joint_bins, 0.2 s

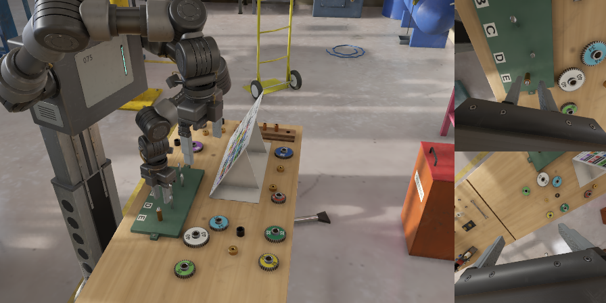R joints 130 10 -130 72 -74 46 144, 601 -198 474, 0 0 -100, 0 100 0, 110. L joints 83 -14 -113 102 -71 -12 112, 329 -60 106, 0 0 -100, 100 -7 0, 33. Torso joints 924. Base. Camera 1039 -846 988, -42 71 -56, 87 49 -2

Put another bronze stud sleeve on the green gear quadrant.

128 130 129 130 129 126 130 255 143 148 128 156 131 131 134 75 130 128 128 128
